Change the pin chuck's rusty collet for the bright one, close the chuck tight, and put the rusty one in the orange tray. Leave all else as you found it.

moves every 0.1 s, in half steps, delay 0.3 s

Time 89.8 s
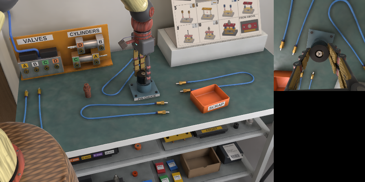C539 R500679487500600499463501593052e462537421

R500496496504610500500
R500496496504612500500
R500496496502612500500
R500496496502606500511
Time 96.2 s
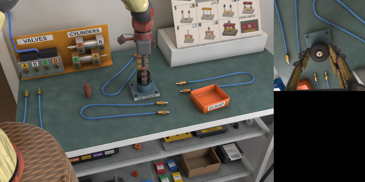C539 R500679487499600499504501600052e462537421

R502496496502610500500
R502496496502608500500
R500496498502588500500
R500496498500566498500
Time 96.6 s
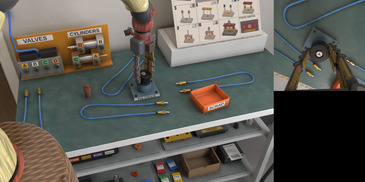C539 R500679487499600499576501565052e462537420

R502496496500536498500
R500496496500518500500
hold
hold
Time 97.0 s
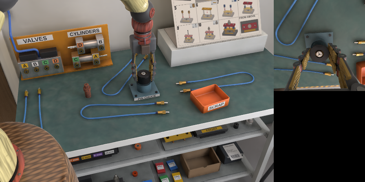C539 R500679487500600500598500519053e462537420

R500496498500506500512
hold
hold
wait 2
R500496498
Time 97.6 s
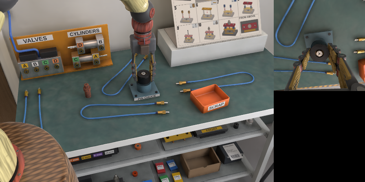C539 R500679487500600500599500515052e462537420

hold
hold
R498484496500494500500
R498464496500486500500
